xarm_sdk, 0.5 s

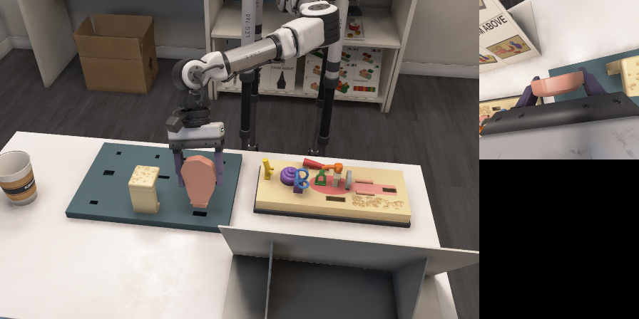R 947 -161 129, 48 14 -87, 0 -99 -16, 73. Base. Camera 1654 15 813, -75 -10 -65, -13 99 0
arm.set_servo_cartesian([946.9, -161.4, 128.5, -169.6, -28.3, -4.8])
arm.set_gripper_position(565)
base.move(0.0, 0.0, 0.0)

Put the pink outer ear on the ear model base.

arm.set_servo_cartesian([925.3, -79.3, 207.4, -169.7, -28.3, -4.7])
arm.set_gripper_position(488)
